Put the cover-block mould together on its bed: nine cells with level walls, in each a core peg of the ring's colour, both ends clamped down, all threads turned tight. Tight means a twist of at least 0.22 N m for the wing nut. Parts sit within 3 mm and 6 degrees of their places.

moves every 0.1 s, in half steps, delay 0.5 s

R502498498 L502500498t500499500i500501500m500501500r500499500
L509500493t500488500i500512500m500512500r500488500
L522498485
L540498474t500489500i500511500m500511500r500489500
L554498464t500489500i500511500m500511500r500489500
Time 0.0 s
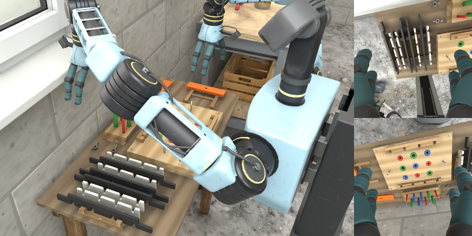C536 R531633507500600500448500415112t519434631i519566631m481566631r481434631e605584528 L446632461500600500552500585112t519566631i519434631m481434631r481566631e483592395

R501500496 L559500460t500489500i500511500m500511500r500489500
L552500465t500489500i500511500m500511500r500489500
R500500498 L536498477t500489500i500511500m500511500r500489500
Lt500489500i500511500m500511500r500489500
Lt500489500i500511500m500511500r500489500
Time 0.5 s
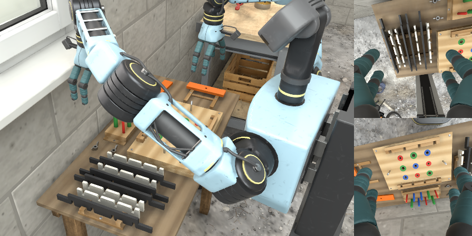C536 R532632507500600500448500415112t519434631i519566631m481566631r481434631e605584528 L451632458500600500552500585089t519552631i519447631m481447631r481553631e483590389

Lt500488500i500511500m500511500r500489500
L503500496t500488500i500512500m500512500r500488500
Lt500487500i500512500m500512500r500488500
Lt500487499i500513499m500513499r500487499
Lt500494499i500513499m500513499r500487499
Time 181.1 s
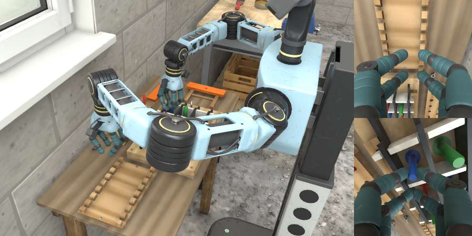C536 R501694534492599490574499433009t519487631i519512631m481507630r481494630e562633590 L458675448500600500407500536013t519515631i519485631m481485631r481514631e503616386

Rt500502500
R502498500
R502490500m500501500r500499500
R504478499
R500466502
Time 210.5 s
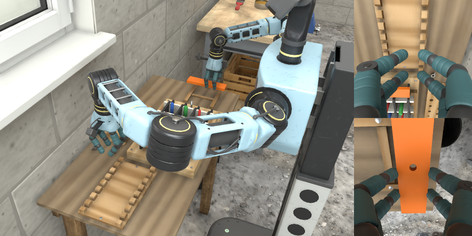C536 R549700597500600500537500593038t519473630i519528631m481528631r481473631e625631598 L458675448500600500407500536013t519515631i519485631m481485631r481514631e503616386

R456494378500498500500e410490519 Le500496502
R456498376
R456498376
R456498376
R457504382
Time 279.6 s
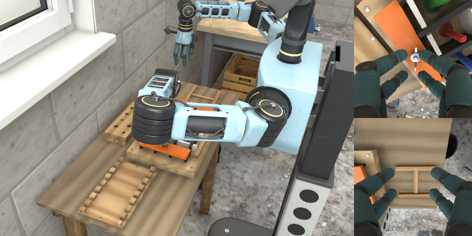C536 R515675595500600500536500593050t519466631i519533631m481533631r481466631e591625601 L496689481500600500582501558015t519516631i519484631m481484631r481516631e494618406

L406470413
L408472413
L413474418
L426478430
L443482447
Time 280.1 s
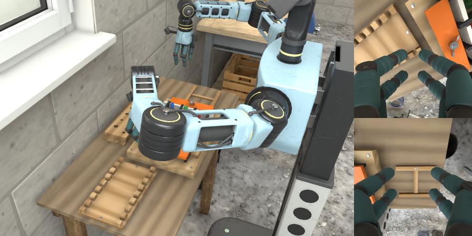C536 R514675595500600500536500593050t519466631i519533631m481533631r481466631e591625601 L478681465500600500582500558015t519516631i519484631m481484631r481516631e500617392

L466488469
hold
hold
hold
hold
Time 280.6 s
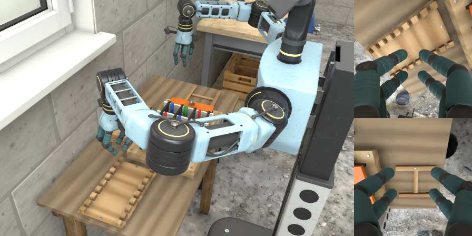C536 R514675595500600500536500593050t519466631i519533631m481533631r481466631e591625601 L461675449500600500582499558015t519516631i519484631m481484631r481516631e503618385

hold
hold
hold
hold
hold
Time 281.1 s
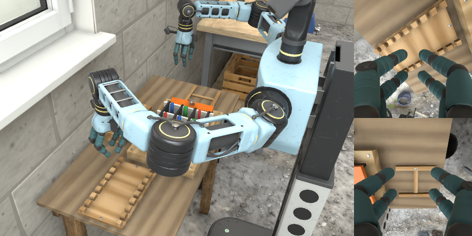C536 R514675595500600500536500593050t519466631i519533631m481533631r481466631e591625601 L459675447500600500582500558015t519516631i519484631m481484631r481516631e504618385

hold
hold
hold
hold
hold
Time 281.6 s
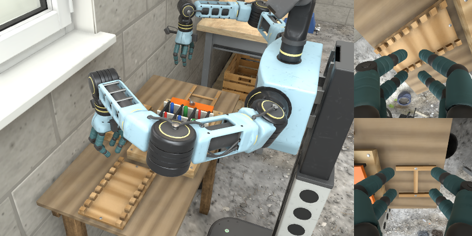C536 R514675595500600500536500593050t519466631i519533631m481533631r481466631e591625601 L459675447500600500582500558015t519516631i519484631m481484631r481516631e504618385

done
